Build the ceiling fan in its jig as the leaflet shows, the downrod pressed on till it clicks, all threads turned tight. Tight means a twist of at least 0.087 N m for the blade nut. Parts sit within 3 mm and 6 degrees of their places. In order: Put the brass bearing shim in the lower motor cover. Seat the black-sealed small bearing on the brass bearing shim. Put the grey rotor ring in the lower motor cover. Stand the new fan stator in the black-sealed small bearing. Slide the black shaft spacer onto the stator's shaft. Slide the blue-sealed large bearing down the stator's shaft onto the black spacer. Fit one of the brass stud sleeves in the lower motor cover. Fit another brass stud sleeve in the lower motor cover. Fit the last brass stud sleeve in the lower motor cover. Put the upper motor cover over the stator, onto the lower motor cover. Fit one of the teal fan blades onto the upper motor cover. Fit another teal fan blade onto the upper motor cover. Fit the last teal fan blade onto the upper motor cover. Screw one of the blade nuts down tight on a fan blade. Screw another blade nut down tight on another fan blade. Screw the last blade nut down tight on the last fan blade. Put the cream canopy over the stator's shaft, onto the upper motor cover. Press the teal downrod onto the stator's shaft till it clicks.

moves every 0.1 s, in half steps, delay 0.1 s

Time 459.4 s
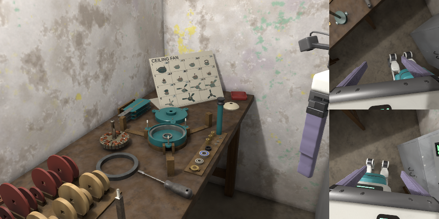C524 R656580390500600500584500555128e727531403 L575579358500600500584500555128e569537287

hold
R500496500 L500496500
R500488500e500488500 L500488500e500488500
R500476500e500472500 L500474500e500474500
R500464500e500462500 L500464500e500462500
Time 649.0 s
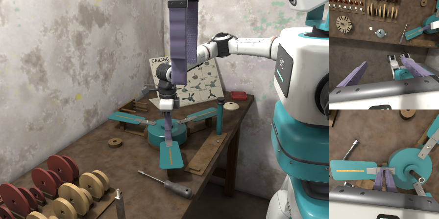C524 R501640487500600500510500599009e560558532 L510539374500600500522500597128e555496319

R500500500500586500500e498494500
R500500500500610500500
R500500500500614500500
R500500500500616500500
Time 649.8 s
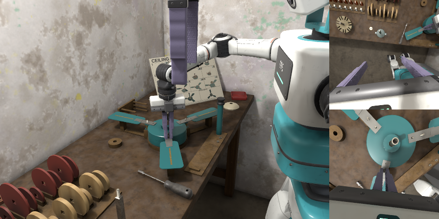C524 R501640487500600500600500492009e559559532 L510539374500600500522500598128e555497319

R500500500500614500500e500494500
R502500500500616500500
R502500500500616500500
R502500500500616500500
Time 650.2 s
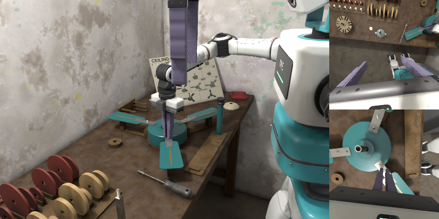C524 R501640487500600500556500417009e560559532 L510539374500600500522500597128e555497319

R502500500500616500500
R502500500500616500500
R502500498500616500500
R502500498500616500500
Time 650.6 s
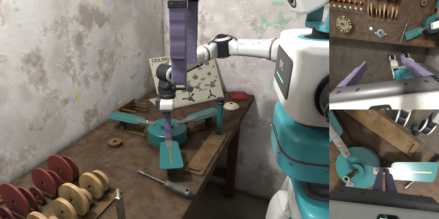C524 R501640487500600500471500404009e560560532 L510539374500600500522500598128e555497319

R500500498498616500500
R500500500498616500500e500498500
R500500500500618500500
R500500500500618500500
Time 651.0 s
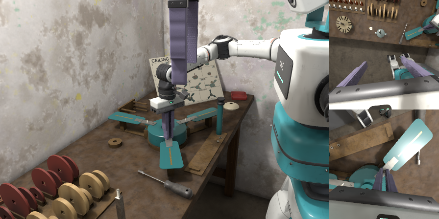C524 R501640487500600500408500461010e560560532 L510539374500600500522500597128e555496319

R500500500500616500500
R500500502500606500500
R502500500498594500500
R500500500498562500500
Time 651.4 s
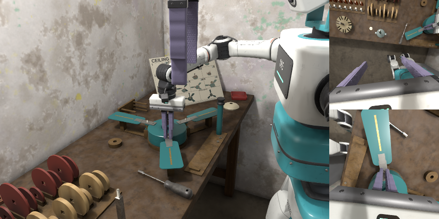C524 R501640487500600500409500542010e560562532 L510539374500600500522500597128e555496319

R500500500500524500500
hold
hold
R500500500500500500510
hold
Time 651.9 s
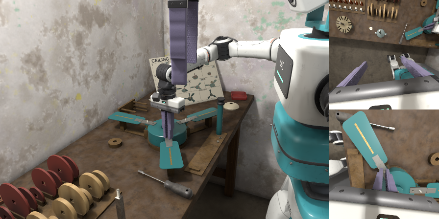C524 R501640487500600500419500559010e560562532 L510539374500600500522500597128e555496319

hold
hold
hold
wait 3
R502490500
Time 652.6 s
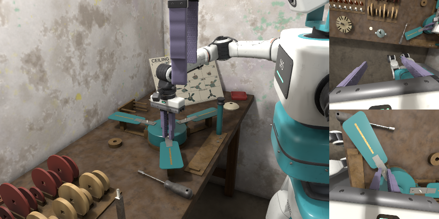C524 R501640487500600500419500559020e560562532 L510539374500600500522500597128e555496319

R504476501500496500500e503484505
R510468502500480500500e508476510
R519466506500462500500
R529476508500440500500
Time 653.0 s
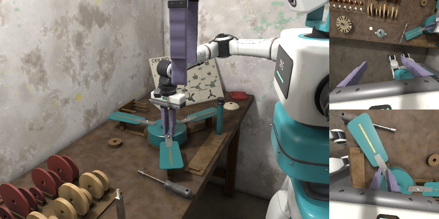C524 R503635488500600500413500549020e562558535 L510539374500600500522500598128e555496319

R537488510500424500500
R543496511500416500500
R544498514500412500500
R544498514502412498500
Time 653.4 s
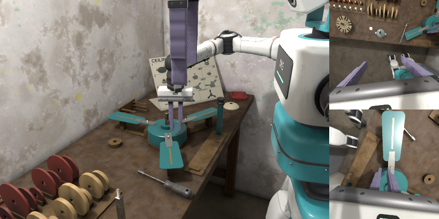C524 R511632490499600500400499493020e569557540 L510539374500600500522500597128e555496319

R544498512502412498500
R543498511500412498500
R542498513500412500500e533488519
R544500514500412500500
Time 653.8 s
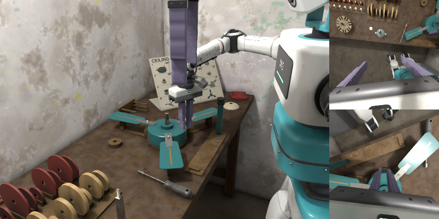C524 R521632493500600500427500431020e576556545 L510539374500600500522500598128e555497319

R544502512500412498500
R543508511500412498500
R542512513500412500500
R544518514500412500500
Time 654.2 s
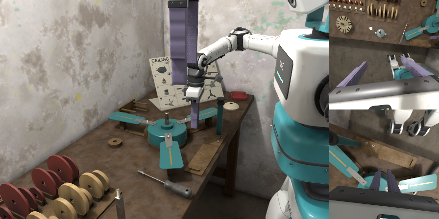C524 R531633496500600500487500401020e585556549 L510539374500600500522500598128e555497319

R544522514500412498500
R544522514500412498500
R544520514500414500500e541500511
R542522513500414500500e539494511
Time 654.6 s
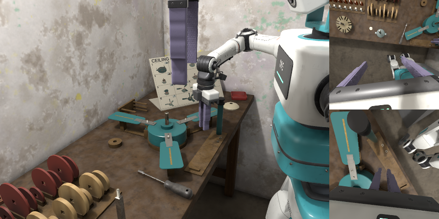C524 R541637499500600500552500415020e594557552 L510539374500600500522500597128e555496319

R543522511500412498500
R543522511500412498500
R542522513500414500500
R537528510500426500500
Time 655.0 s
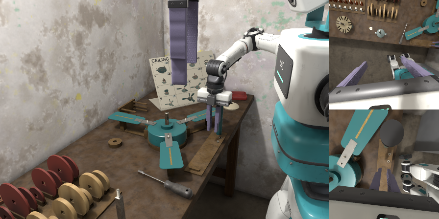C524 R550642501500600500594500466020e603558554 L510539374500600500522500597128e555496319

R529532508500442500500
R517530506500464500500
R507524504500484500500
R502514500
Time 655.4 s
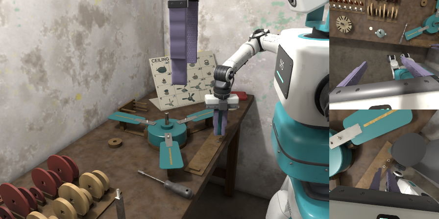C524 R556649503499600500600501503020e607559554 L510539374500600500522500598128e555496319

hold
hold
R500506502
R497512505
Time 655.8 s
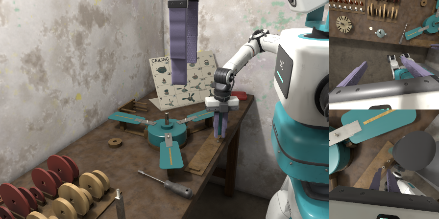C524 R556650503500600500600500504020e606560554 L510539374500600500522500597128e555496319

R495524505500498498500
R495532505
R497528503
R500518502
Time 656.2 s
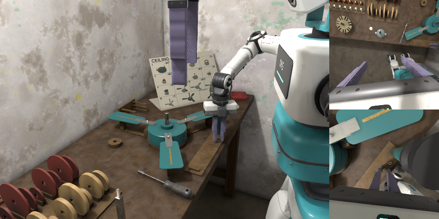C524 R555656504501600500600499504020e604561554 L510539374500600500522500597128e555496319

R500508500
hold
R500500500
R500500500500500500480
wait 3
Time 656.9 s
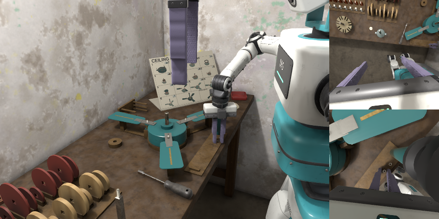C524 R555657504500600500600500504020e604562553 L510539374500600500522500597128e555496319

hold
hold
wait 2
R500488500
R500472500
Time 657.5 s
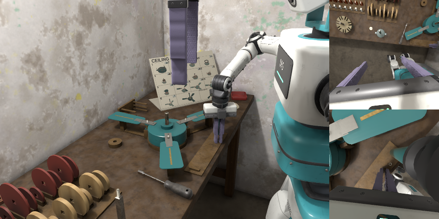C524 R555657504500600500600500504009e604561554 L510539374500600500522500597128e555496319

R500448500
R498426502
R491416502500496500500
R481416504500490500500e500474502
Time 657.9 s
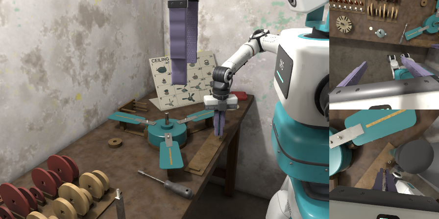C524 R555644504500600500600500505009e608558554 L510539374500600500522500597128e555496319

R457422511500478498500e475476501
R428432519500466498500e454478494
R409442523500456500500e441480491
R398446525500450500500e433480487
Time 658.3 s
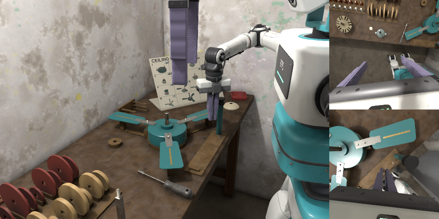C524 R542627508500600500597500525009e599552553 L510539374500600500522500598128e555496319

R396448526502450500500e430480483
R394454526502448502500e428478476
R392470527502446502500e426488471
R390490527502446502500e422494464
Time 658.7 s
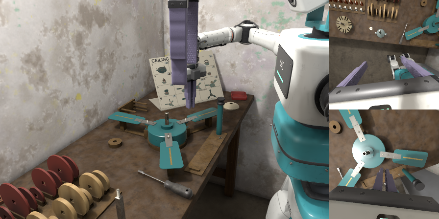C524 R519616513501600500579500561009e583548548 L510539374500600500522500598128e555496319

R387512528502446502500
R387524530502444502500
R389532529502444502500
R395538528502448502500
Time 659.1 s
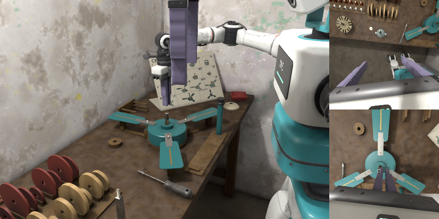C524 R494619519501600499547500588009e564550536 L510539374500600500522500598128e555497319

R419548523502460502500
R445554517503474503500
R471548510503486503500
R490534506
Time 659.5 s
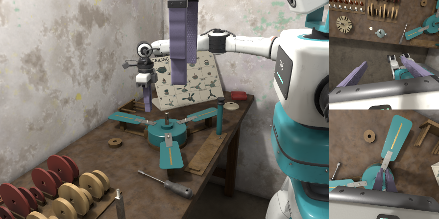C524 R479629523501600499522500597009e553556525 L510539374500600500522500597128e555497319

R499518504
hold
hold
hold
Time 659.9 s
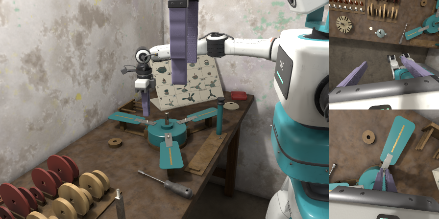C524 R478632524500600500521500598009e553557525 L510539374500600500522500598128e555497319

hold
R502502500
hold
R502502500
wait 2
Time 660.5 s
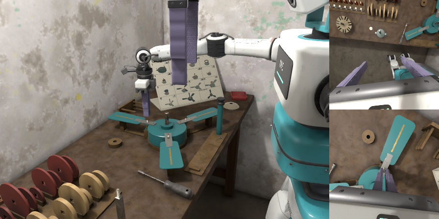C524 R478632524500600500521500598009e553557525 L510539374500600500522500598128e555497319

hold
R500504500
R500512500
R498524500
R498530500
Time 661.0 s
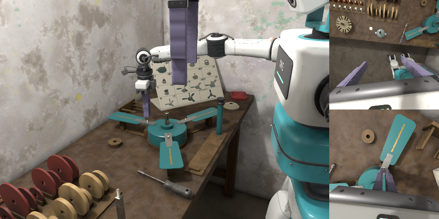C524 R478634524500600500522500598009e553559525 L510539374500600500522500597128e555497319

R498526500
R500520500
hold
hold
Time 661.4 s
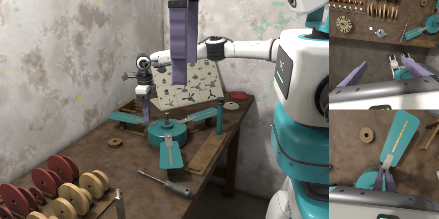C524 R478639524501600500522500598009e552561524 L510539374500600500522500597128e555497319

hold
R500502500500548502500
R500502500500598502500
R500502502500614500500
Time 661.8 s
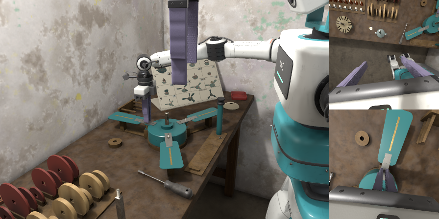C524 R478639523500600500555500583009e553561525 L510539374500600500522500598128e555497319

R500502502500616500500
R502502502500616500500
R502502502500616500500
R503502503500616500500
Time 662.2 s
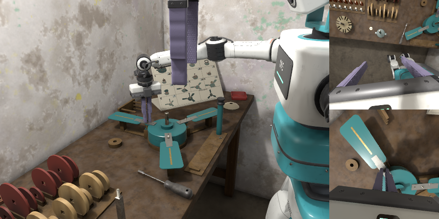C524 R478639523500600500600500509009e552561524 L510539374500600500522500598128e555497319

R503502503500616500500
R504502501498616500500e503492503
R506502501498616500500
R506502501500616498500
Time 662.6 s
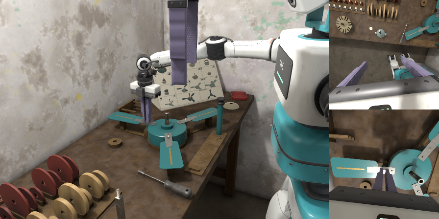C524 R478639523499600500570500428009e553560525 L510539374500600500522500597128e555496319

R506502499500616498500
R506502499498616498500
R507502497498614498500
R507502497498614498500
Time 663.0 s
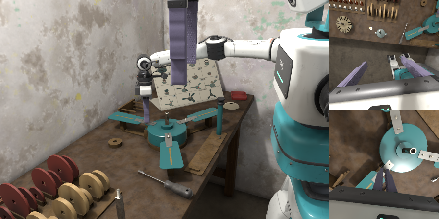C524 R478639524499600500488500401009e553560525 L510539374500600500522500597128e555496319

R507502497498616498500
R505502495498616498500
R505502495498614498500
R505502495498614498500
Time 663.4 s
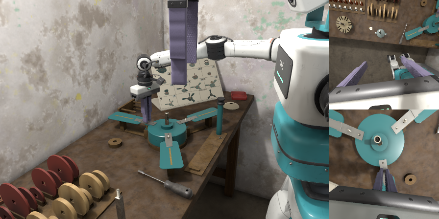C524 R478639524499600501416500446009e553560524 L510539374500600500522500597128e555496319

R503502495496616499500
R503502495496616499500
R501502494498616500500
R501502494498614500500
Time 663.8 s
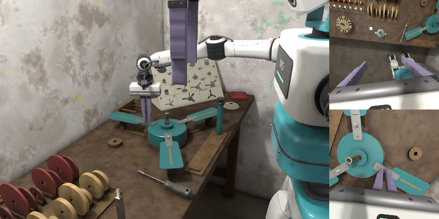C524 R478640524500600501405499533009e552560524 L510539374500600500522500597128e555496319

R501502496498614500500
R499502496498614500500e495494495
R498502498498606500500
R498502498500566500500
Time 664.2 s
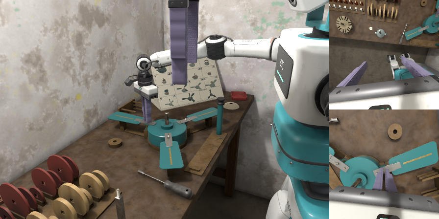C524 R478640524500600500462500593009e552559524 L510539374500600500522500597128e555496319

R498502498500522500500
hold
hold
R498502498500498502510
R498502498500498502507
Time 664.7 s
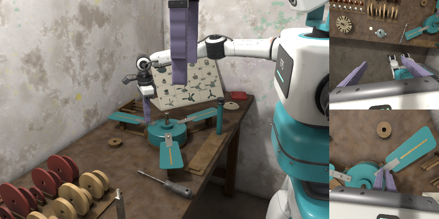C524 R478640524500600500472500596009e552559524 L510539374500600500522500597128e555496319

hold
hold
hold
hold
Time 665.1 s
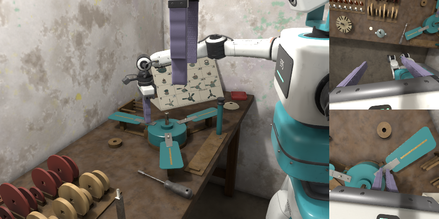C524 R478640523500600500472500596016e552559524 L510539374500600500522500598128e555496319

R500498500500474500500
R500498500500426500500
R500500500500394500500
R502500500500386500500
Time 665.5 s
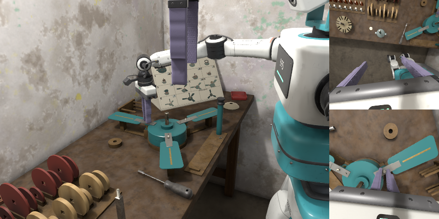C524 R478640523500600500438500579016e552559524 L510539374500600500522500598128e555496319

R502498500500386500500
R500498500500384500500
R500498500500384500500
R500498500500384500500
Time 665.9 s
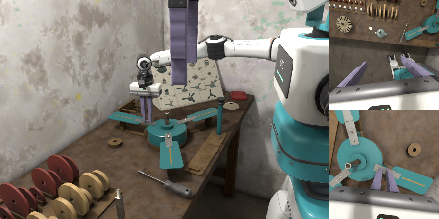C524 R478639523500600500400500502016e552559524 L510539374500600500522500597128e555496319

R500500500500384500500
R500500500502384500500
R500500500502384500500
R500500502500386500500
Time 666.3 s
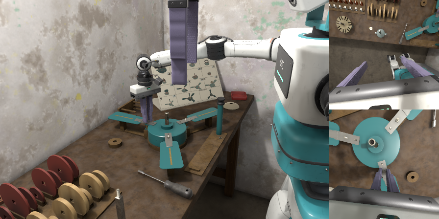C524 R479639523500600500436500423016e553560524 L510539374500600500522500597128e555496319

R500500500498386500500
R498500500500384500500
R498500500500384500500
R500500500500384500500
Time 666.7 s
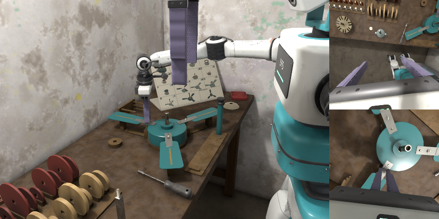C524 R478639523500600500519500402016e552560524 L510539374500600500522500597128e555496319

R500500500500384500500
R500500500500384500500
R500500500500386500500
R500500500500386500500
